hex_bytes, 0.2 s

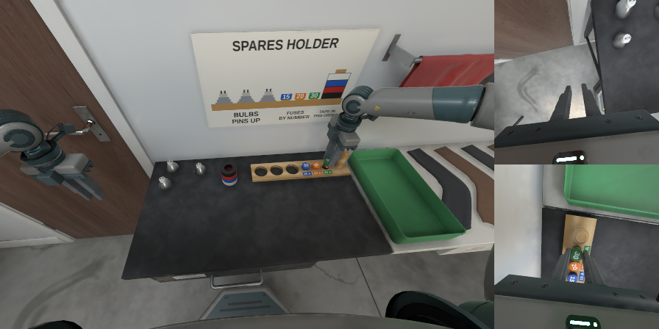R 323 562 491, 0 100 -1, 8 -1 -100, 30. L -472 511 303, 1 100 1, 100 -1 3, 26. Base. Head -4 50. Camera 1424, 0 77 64, 100 0 0

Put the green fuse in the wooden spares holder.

7FB807838817801800C9A800800800800800800CC8800800800800800
